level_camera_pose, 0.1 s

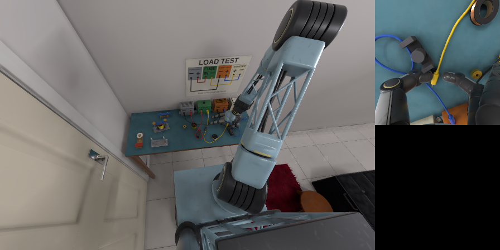R 312 858 573, -11 99 4, -95 -12 28, 20, tips 0 -22 158, 30 125 157, 0 21 160, -30 125 157. Camera 1664, 0 83 56, 100 0 0
R578714393489599504405488528020t500500500i500500500m500500500r500500500

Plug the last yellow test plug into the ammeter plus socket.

R578715393488599504405488528012t500503500i500501500m500495500
